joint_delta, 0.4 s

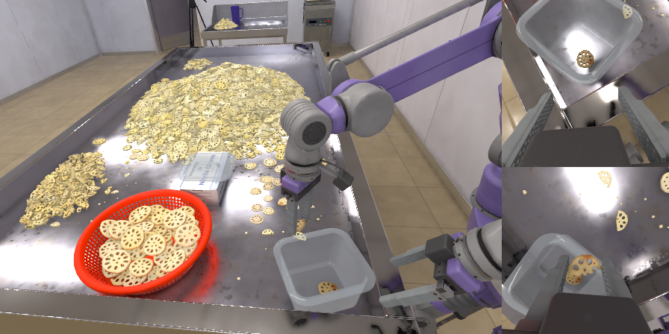R joints -22 25 99 -4 82 58, 496 28 143, 1 -1 -100, -59 -81 0, 40. L joints 7 -24 118 24 54 -42, 332 149 130, 52 -25 -82, -43 -90 0, 80. Torso joints 281. Camera 522 472 605, 13 -81 -58, -99 -11 -6

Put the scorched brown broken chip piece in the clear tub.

R437516497499507502498
